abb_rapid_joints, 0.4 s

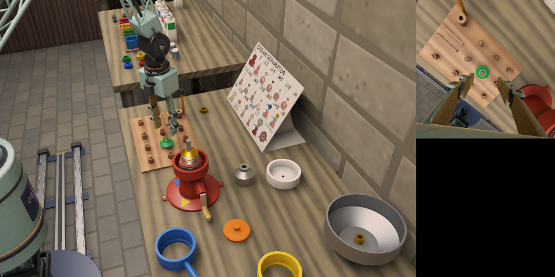R joints -19 42 123 -3 15 -12, 624 201 108, 0 -2 -100, 57 -82 1, 72. Torso joints 161. Camera 487 -977 974, 20 76 -62, 96 -28 -4
MoveAbsJ [-19.1,42.2,123.4,-3.2,14.9,-12.5], vmax, fine, tool0;
g_MoveTo 72.0;
Set_torso [161.3];

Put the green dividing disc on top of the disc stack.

MoveAbsJ [-19.9,45.5,123.5,-0.4,10.9,-14.5], vmax, fine, tool0;
